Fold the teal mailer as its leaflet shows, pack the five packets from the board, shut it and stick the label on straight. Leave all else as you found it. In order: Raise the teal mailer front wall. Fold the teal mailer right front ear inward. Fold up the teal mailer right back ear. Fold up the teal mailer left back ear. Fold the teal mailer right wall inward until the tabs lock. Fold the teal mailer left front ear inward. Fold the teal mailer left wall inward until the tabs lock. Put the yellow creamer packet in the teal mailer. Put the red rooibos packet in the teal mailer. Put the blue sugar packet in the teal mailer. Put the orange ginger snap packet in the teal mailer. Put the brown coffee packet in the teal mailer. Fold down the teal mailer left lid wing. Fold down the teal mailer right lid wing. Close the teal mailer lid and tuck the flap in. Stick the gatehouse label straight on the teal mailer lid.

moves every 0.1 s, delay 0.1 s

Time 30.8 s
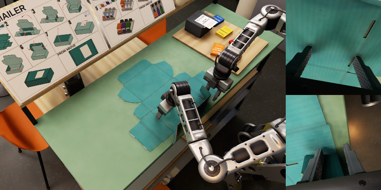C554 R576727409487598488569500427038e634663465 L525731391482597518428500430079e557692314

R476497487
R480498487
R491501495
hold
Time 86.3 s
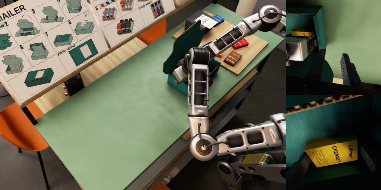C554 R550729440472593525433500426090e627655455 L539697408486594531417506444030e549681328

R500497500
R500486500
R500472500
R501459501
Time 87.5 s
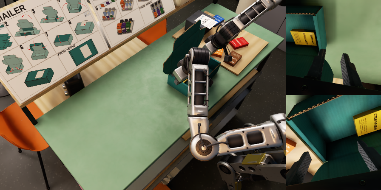C554 R575708456476593530422500438090e646638473 L539697408486594531417506444030e549681328

R544502528500508500500e538496523
R543502528500509499500e538497520
R543503529500509499500e540499518
R543502528500508499500e542499516
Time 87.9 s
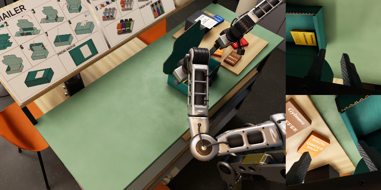C554 R594709468480593532414500448090e662636483 L539697408486594531417506444030e549681328

R544502528500508499500e544502514
R544502528500509500500e545503511
R544502528500509500500e547505508
R543501528500508499500e547507505
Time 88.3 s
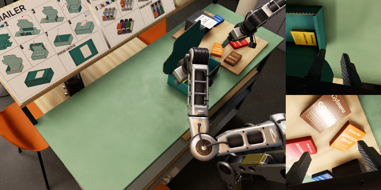C554 R614710481484593534408499460090e682636490 L539697408486594531417506444030e549681328

R542502527500508499500e545510502
R536502523500507499500e541513501
R529501518500506500500e534519500
R516500510
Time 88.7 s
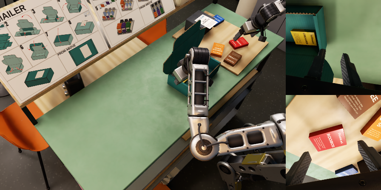C554 R631711491488593535405499470090e703641491 L539697408486594531417506444030e549681328

hold
R500500500
hold
R499502500500500499510
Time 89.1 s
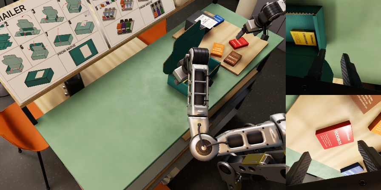C554 R634711493489593536404499472090e708644491 L539697408486594531417506444030e549681328

R497510501500498499500
R494519503500495500500
R494526506500495500500
R494529507500496500500
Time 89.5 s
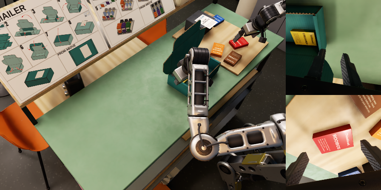C554 R632717494488593535405500467100e706646491 L539697408486594531417506444030e549681328

R495526507e494515503
R497520506e496512502
R499510504e499507501
hold
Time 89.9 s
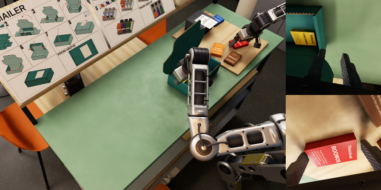C554 R630727497487593535406500465100e703651493 L539697408486594531417506444030e549681328

hold
hold
R500500501500500500476
hold
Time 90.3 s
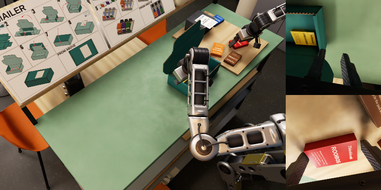C554 R630727497487593535406500465097e703652493 L539697408486594531417506444030e549681328

R500500500
hold
R500492500
R500479500500500500490
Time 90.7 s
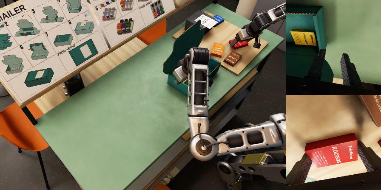C554 R630727497487593535406500465083e703652493 L539697408486594531417506444030e549681328

R493469496500499500500
R482465489500497500500
R470471482500495500500e472482500
R461483478500493500500e459483499
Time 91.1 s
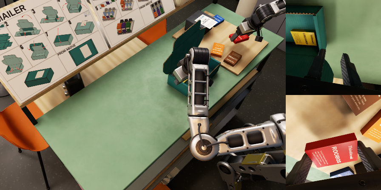C554 R625713494486593535407500462083e702648492 L539697408486594531417506444030e549681328

R456490475500492500500
R456492473500492500500
R456493473500492500500
R457494472500492501500e457494489
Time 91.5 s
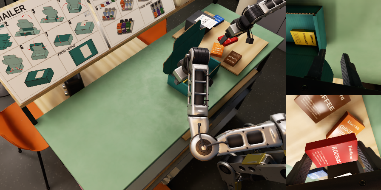C554 R606709483483593533412501452083e683642491 L539697408486594531417506444030e549681328

R458496470500492501500e458494486
R459497469500492501500e459496484
R460498467500493500500
R461500466500493500500
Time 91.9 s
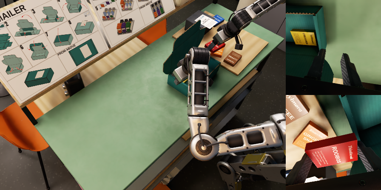C554 R587707469478593531419500442083e664640485 L539697408486594531417506444030e549681328

R462501465500493501500
R462501465500493501500
R462501465500493500500e465504472
R462501465500493500500e467504469
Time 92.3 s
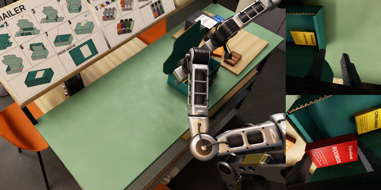C554 R570707454476593528425501433083e646642475 L539697408486594531417506444030e549681328

R463504466500494501500e469508468
R464509469500494501500e472512468
R470519480500495501500
R481533495
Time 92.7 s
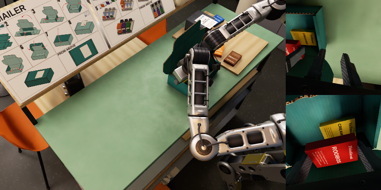C554 R554710439473593526432500427083e632645461 L539697408486594531417506444030e549681328

R491536504
R497529505
R499517502
R500507501
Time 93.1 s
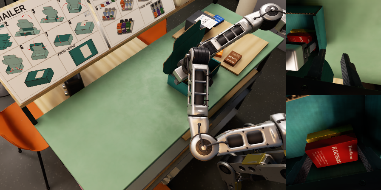C554 R550724440472593525433500426083e628655457 L539697408486594531417506444030e549681328

hold
hold
R500500500
R500500500500500500514
R500500500500500500508
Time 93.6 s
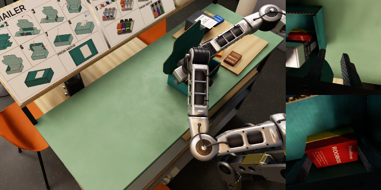C554 R550725440472593525433500426083e628656457 L539697408486594531417506444030e549681328

hold
hold
R500492500
R500479500
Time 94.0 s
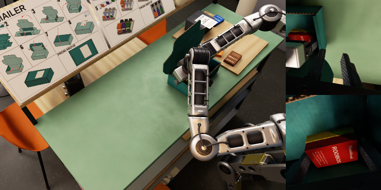C554 R550725440472593525433500426091e628656457 L539697408486594531417506444030e549681328

R503467503e506478505
R510461508501500501500
R520468517502501501500
R531484526503502502500 L500500500
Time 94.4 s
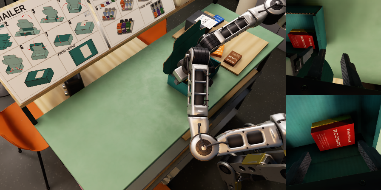C554 R552712442471592526433500426091e631648459 L539697408486594531417506444030e549681328

R538495532503502503500e534486535
R541499533503502504500e537487533
R541499533504502504500
R541499533504502503500
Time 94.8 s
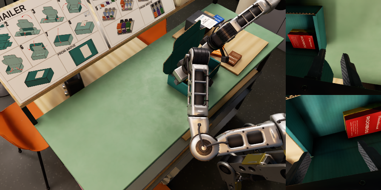C554 R567707455468589531431500428091e645641474 L539697408486594531417506444030e549681328

R540499534504503503500
R539499535504503503500e542496521
R536499537504502503500e544497518
R533498540504502503500e544501515
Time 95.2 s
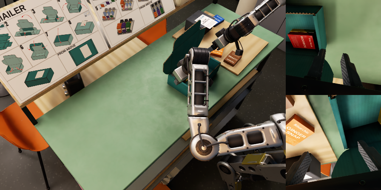C554 R585707469464585538428500430091e664639485 L539697408486594531417506444030e549681328

R529498543503502502500e545504513
R525497546503502502500e544505510
R522497547504502503500e541507507
R520497548504502503500e536508504
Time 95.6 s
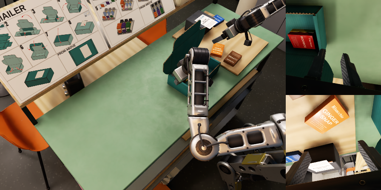C554 R599706488461582543426501432091e684640491 L539697408486594531417506444030e549681328

R519496549503502503500e534508502
R519496549503502503500e531508500
R519497549504502503500e528508499
R518497548504502503500
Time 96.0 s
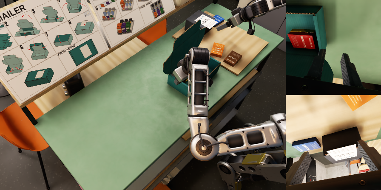C554 R607704510458577548424500434091e699644492 L539697408486594531417506444030e549681328

R518500547503502503500
R517508545503502503500
R513518533
R506527515
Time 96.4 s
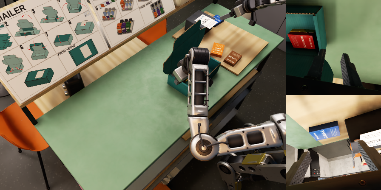C554 R615705531456573553423500437091e709648491 L539697408486594531417506444030e549681328

R501524503
R500512499
hold
hold
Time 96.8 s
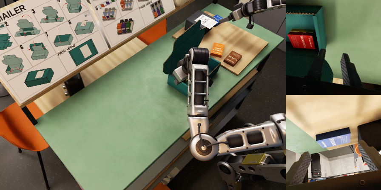C554 R617714535456572554423500437091e708652492 L539697408486594531417506444030e549681328

hold
R494509507500500500504
R489518513
R487523515
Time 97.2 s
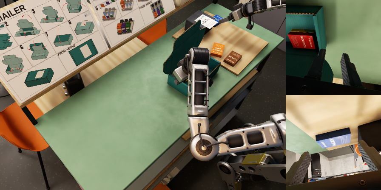C554 R616715536456572554422500437094e707652492 L539697407486594531417506444030e549681328

R488521515
R490517513
R492513509
R495507505
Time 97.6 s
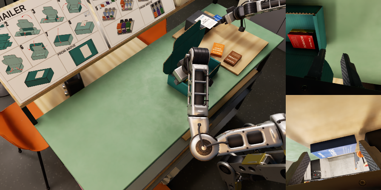C554 R611724542457572554422500437095e698656494 L539697408486594531417506444030e549681328

hold
hold
hold
R500500499501500500482
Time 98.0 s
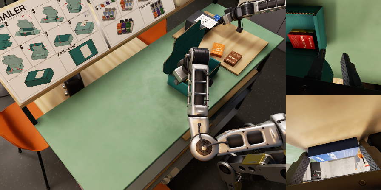C554 R609726544456572554422500437094e696657494 L539697408486594531417506444030e549681328

hold
hold
hold
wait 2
R503496497
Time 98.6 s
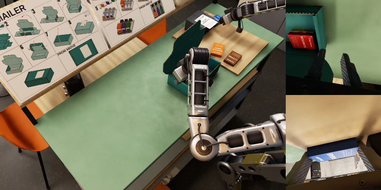C554 R609726544456572554422501437085e696657494 L539697407486594531417506444030e549681328

R508488492
R510478489
R509470488
R506462491
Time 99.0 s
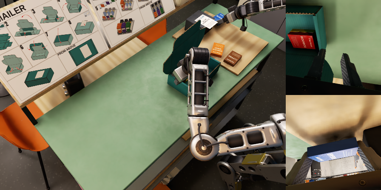C554 R613719540456572554422501437085e701655493 L539697408486594531417506444030e549681328

R502454496
R498457490499499500500e507486497
R493469475e502488498
R489483462500499500500e498491499
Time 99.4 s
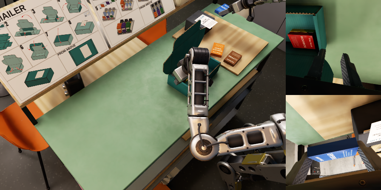C554 R613702535456572553423500436085e707649492 L539697408486594531417506444030e549681328

R488495454e493493500
R488502451500498500500e489495501
R487503451e485497502
R487504451500498500500e481497502
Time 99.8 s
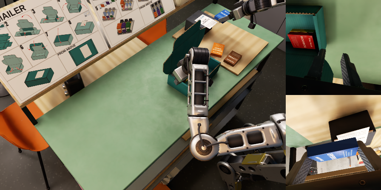C554 R608699514455572553424500435085e704646492 L539697408486594531417506444030e549681328

R487505451500498500500e476494501
R485504452500498500500e470493500
R483503452500498500500e465494499
R480503454500498500500e459495496
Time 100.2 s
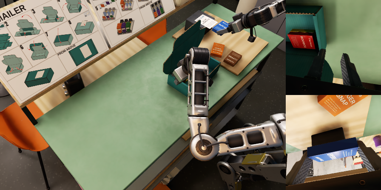C554 R602701493453572552426500433085e693644492 L539697408486594531417506444030e549681328

R476503456500498500500e455495493
R472502458499498500500e452497489
R468501460499498500500e452497486
R466501462500497500500e453497482
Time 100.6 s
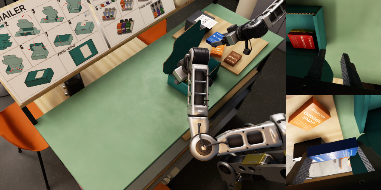C554 R590702474452572550428500431085e674642489 L539697408486594531417506444030e549681328

R465502463
R464501464500498501500
R465501464500498501500
R465501464500497500500e463501472
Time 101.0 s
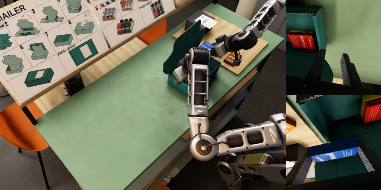C554 R575703457451572549430500429085e653642480 L539697408486594531417506444030e549681328

R464501464
R464503465500498501500
R466507468500498501500
R472517478500498501500e478514475
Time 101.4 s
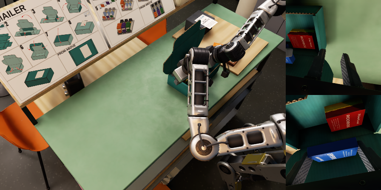C554 R559704441449572547432500427085e637645467 L539697407486594531417506444030e549681328

R482530492e486519485
R491534502e493519494
R496528504
R499517502
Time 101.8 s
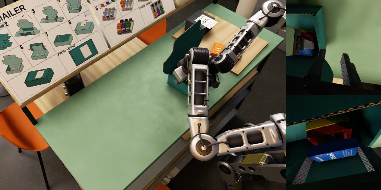C554 R551716438448572547433500426085e630652459 L539697408486594531417506444030e549681328

R500507501
hold
R501500500
hold
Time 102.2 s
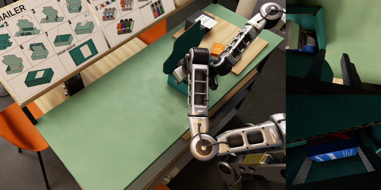C554 R551719438448572547433500426085e629655459 L539697408486594531417506444030e549681328

R500500500500500499514
R500500500500500499506
R500500500
hold
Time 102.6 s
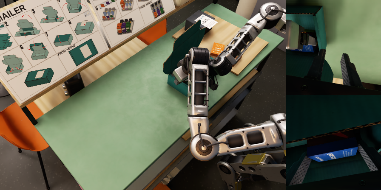C554 R551719438449572547433501426091e629655459 L539697408486594531417506444030e549681328

R500492500
R500478500
R508472507499499499500
R521476519498498498500e521480525
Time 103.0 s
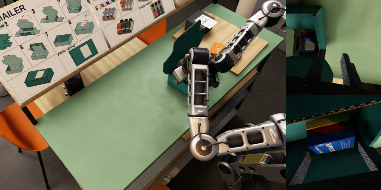C554 R552713438449572546433500426091e630653459 L539697407486594531417506444030e549681328

R531484529498496497500e531481534
R536492533498495496500e538486537
R539498534497495495500
R539500534497496495500
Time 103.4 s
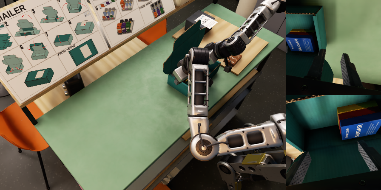C554 R566707451449576541438501422091e643645473 L539697408486594531417506444030e549681328

R539500535497496495500
R539499535497495495500e550495525
R540500534497494494500e553494521
R540501533496494493500
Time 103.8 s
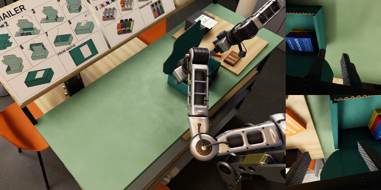C554 R583707467452581533444501417091e664644486 L539697408486594531417506444030e549681328

R539504532495492492500
R537506529495490490500
R532508522494490490500
R524508516495491491500
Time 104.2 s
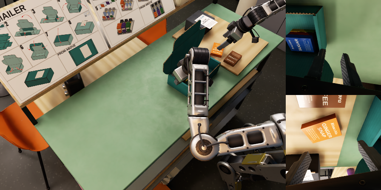C554 R600709480460589521456501410091e687645492 L539697408486594531417506444030e549681328

R515507510497493494500
R506503504498497497500
hold
hold
